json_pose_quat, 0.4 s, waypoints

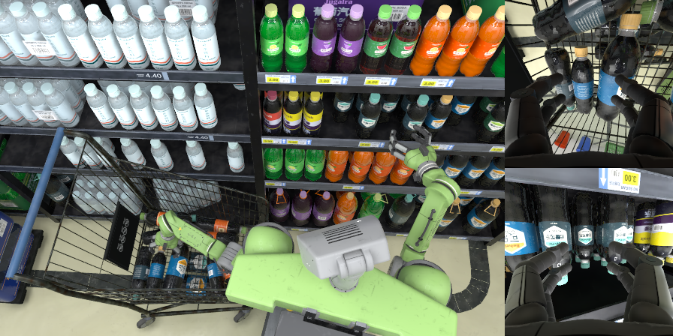R 605 -122 1188, 85 47 -25, -48 88 0, 59, tips 19 -37 146, 18 38 147, -18 37 147, -18 -37 146. L 159 689 642, -20 23 -95, 10 -96 -26, 76, tips 18 46 146, 18 -46 147, -18 -46 147, -18 46 146. Base. Camera -250 86 2432, 43 17 -88, 27 -96 -5
{"right": {"position": [0.605, -0.122, 1.188], "rotation": [0.592, -0.196, 0.767, 0.153], "gripper": 0.059, "thumb": [0.019, -0.037, 0.146], "index": [0.018, 0.038, 0.147], "middle": [-0.018, 0.037, 0.147], "ring": [-0.018, -0.037, 0.146]}, "left": {"position": [0.159, 0.689, 0.642], "rotation": [0.125, -0.986, -0.065, 0.092], "gripper": 0.076, "thumb": [0.018, 0.046, 0.146], "index": [0.018, -0.046, 0.147], "middle": [-0.018, -0.046, 0.147], "ring": [-0.018, 0.046, 0.146]}, "base": [0.000, 0.000, 0.000]}

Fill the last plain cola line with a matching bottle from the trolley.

{"right": {"thumb": [0.018, -0.038, 0.147], "index": [0.018, 0.038, 0.146], "middle": [-0.018, 0.038, 0.147], "ring": [-0.018, -0.038, 0.146]}, "left": {"position": [0.155, 0.693, 0.642], "rotation": [0.131, -0.983, -0.082, 0.096], "index": [0.018, -0.047, 0.147], "middle": [-0.018, -0.047, 0.146]}}
